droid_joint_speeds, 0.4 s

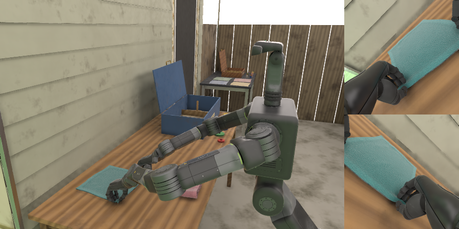R joints 60 19 -82 74 21 -58 70, 602 -66 795, 12 0 -99, 99 2 12, 7, tips 16 39 121, 21 60 124, 4 63 124, -13 61 122, -27 63 109. L joints 70 32 -97 73 36 -36 60, 621 157 795, 12 -2 -99, -97 20 -13, 8, tips 16 -40 121, 21 -62 124, 4 -64 124, -13 -62 121, -28 -64 109. Torso joints 319. Base. Camera 15 1083 1572, 33 -89 -31, -94 -35 1

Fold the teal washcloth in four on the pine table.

[-0.05, 0.02, 0.00, 0.03, -0.18, 0.05, 0.11, 1.00, 0.000, 0.005, -0.002, 0.000, -0.007, 0.001, 0.000, -0.009, 0.000, 0.000, -0.004, 0.000, 0.000, -0.004, 0.000, -0.07, 0.02, 0.07, 0.03, -0.22, 0.04, 0.13, 0.98, 0.000, -0.003, -0.001, 0.000, 0.000, 0.000, 0.000, 0.006, -0.001, 0.000, 0.000, 0.000, 0.000, 0.000, 0.000, 0.000, 0.000, 0.000, 0.000]
